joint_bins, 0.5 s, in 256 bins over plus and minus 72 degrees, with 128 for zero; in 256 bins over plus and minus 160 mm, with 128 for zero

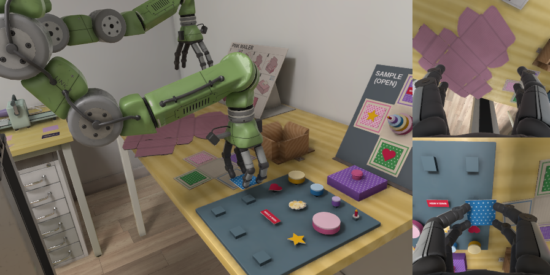R joints 8 -14 34 82 134 128 36, 436 -248 70, 0 0 -100, 0 100 0, 40, tips 18 -27 146, 18 29 147, -18 29 147, -18 -29 147. L joints 9 9 68 33 125 141 -135, 575 271 250, 0 0 -100, 31 -95 0, 126, tips 18 74 147, 18 -74 147, -18 -74 147, -18 74 147. Torso joints 815. Base. Camera 58 -827 476, 40 83 -39, 87 -48 -10

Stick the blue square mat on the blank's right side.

104 142 119 119 133 120 147 51 128 128 128 128 128 128 128 128 128 128 128 128 128 128 128 128 128 128 128 255 128 128 128 128 128 128 128 128 128 128 128 128 128 128 128 128
